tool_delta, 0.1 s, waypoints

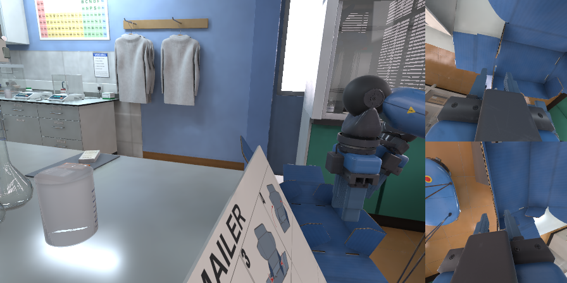R 390 277 591, -37 93 3, -92 -37 7, 36. L 276 255 450, 0 100 0, 8 0 100, 40. Base. Camera 1167, 1 26 96, 100 -3 0

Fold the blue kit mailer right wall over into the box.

R503500501500500502500 L499501500500501502500 B500500500
